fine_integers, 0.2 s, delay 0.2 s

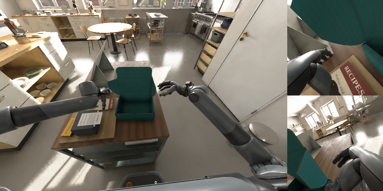R 568 -158 988, 6 88 -47, 100 -8 -1, 56, tips 16 10 124, 27 83 125, 6 84 124, -16 83 121. L 599 221 892, -4 0 -100, -100 -2 4, 96, tips 17 32 109, 31 -126 109, 6 -127 110, -20 -126 109. Base. Camera 130 -7 1413, 69 -6 -72, -9 -100 0
56814,-15819,98761,-16367,-15009,-9662,5646,1646,1027,12351,2683,8282,12459,560,8364,12414,-1582,8303,12086,59863,22078,89155,22213,-21775,-448,9600,1698,3235,10923,3133,-12564,10933,560,-12708,11031,-1998,-12603,10854,0,0,0

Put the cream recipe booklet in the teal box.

56813,-15814,98762,-16366,-15009,-9662,5607,1636,1009,12350,2650,8333,12465,560,8358,12419,-1571,8269,12074,59795,22081,88232,22208,-21778,-435,9600,1703,3142,10995,3131,-12352,11173,560,-12532,11229,-2033,-12519,10951,-1,-1,-1
